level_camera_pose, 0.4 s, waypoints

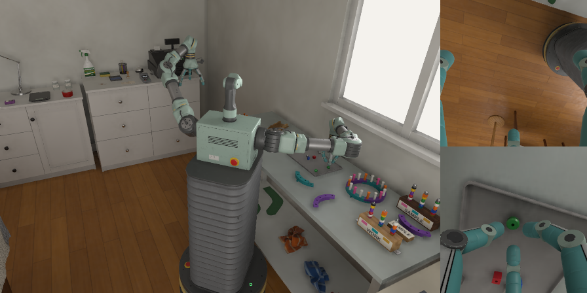R 662 994 1617, 1 100 -1, -98 0 -21, 27, tips 0 -22 147, 18 10 146, -19 10 146. L -174 645 1998, 0 100 0, 94 0 -34, 142, tips 0 82 147, 71 -41 147, -71 -41 147. Base. Camera 1044, 1 49 87, 100 -2 0
R666748654501600499402500479027t500500500i500500500m500500500 L457661749500600500594500466142t500500500i500500500m500500500 B500500500

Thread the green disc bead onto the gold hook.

R666756655500600500402500479027t500501500 L457661750
